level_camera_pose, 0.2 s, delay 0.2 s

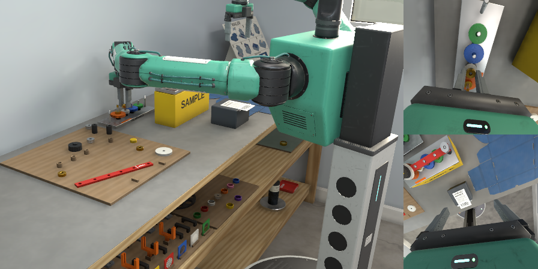R 149 311 1778, 0 100 0, 69 0 72, 110. L -284 573 1701, 0 100 1, 87 0 -49, 23. Base. Camera 1496, 1 38 93, 100 -3 0
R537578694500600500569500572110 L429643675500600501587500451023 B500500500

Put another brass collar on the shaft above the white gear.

L429646675500600501587500451000
